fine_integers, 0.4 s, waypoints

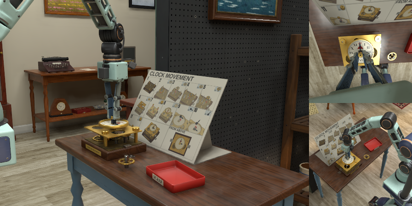R 485 186 135, 1 0 -100, 28 -96 0, 17. Base. Camera -32 -847 395, 55 81 -19, 83 -56 1
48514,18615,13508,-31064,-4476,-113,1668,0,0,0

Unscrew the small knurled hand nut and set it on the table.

48514,18615,13609,-26032,-17533,-138,838,-7,-5,0
